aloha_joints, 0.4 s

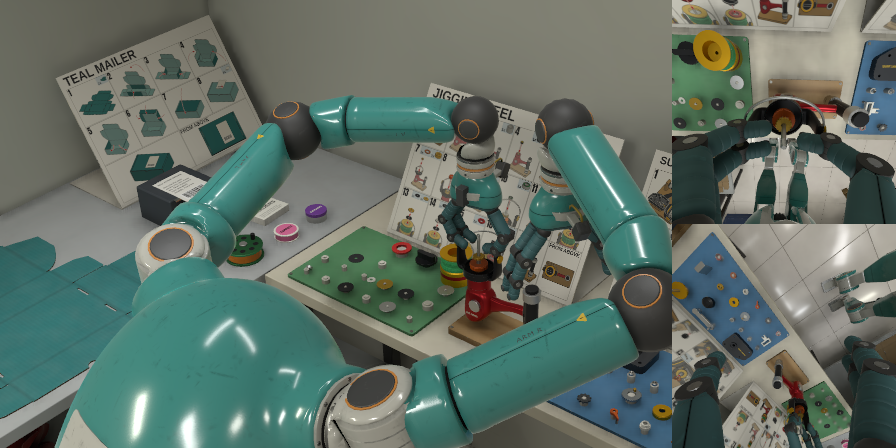R joints 133 67 -69 99 113 -106 -89, 482 -156 254, 1 0 -100, -90 43 0, 126, tips 0 -75 146, 12 74 147, -12 74 147. L joints 127 51 -76 84 -77 96 -22, 559 82 157, 1 0 -100, 10 -99 0, 24, tips 0 21 129, 12 -20 131, -12 -20 131. Torso joints 356. Base. Camera -536 -1011 1153, 51 69 -52, 77 -63 -8
[2.210, 0.884, -1.321, 1.458, -1.350, 1.680, -0.390, 0.19, 0.000, 0.021, 0.129, 0.012, -0.020, 0.131, -0.012, -0.020, 0.131, 2.318, 1.174, -1.200, 1.724, 1.976, -1.852, -1.545, 1.00, 0.000, -0.075, 0.146, 0.012, 0.074, 0.147, -0.012, 0.074, 0.147, 0.356, 0.000, 0.000, 0.000]

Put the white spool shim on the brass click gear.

[2.273, 0.894, -1.291, 1.406, -1.311, 1.760, -0.419, 0.54, 0.000, 0.045, 0.143, 0.012, -0.045, 0.146, -0.012, -0.045, 0.146, 2.318, 1.173, -1.200, 1.724, 1.976, -1.852, -1.545, 1.00, 0.000, -0.075, 0.146, 0.012, 0.074, 0.147, -0.012, 0.074, 0.147, 0.356, 0.000, 0.000, 0.000]
